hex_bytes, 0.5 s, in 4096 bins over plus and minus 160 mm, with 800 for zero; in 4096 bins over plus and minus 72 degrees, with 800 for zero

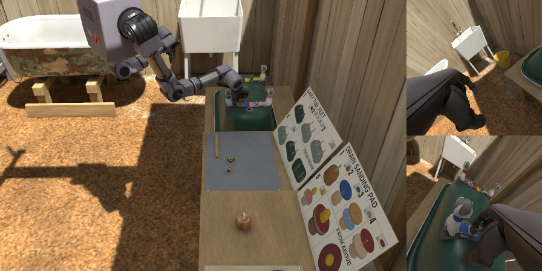R 157 1049 1676, 1 100 1, 41 -1 91, 28, tips 15 15 124, 23 72 125, 5 43 74, -11 40 66, -27 38 59. L -214 943 2019, 0 100 0, -9 0 -100, 30, tips 15 -15 125, 23 -77 126, 5 -43 74, -11 -40 66, -27 -38 59. Base. Camera 1111, -2 60 80, 100 3 0

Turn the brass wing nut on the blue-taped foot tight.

6818BB812800800800AD880080080080E838805800800800800800800800800800800800800800800800B018008008008008008008008008008008008008008008007FD803801
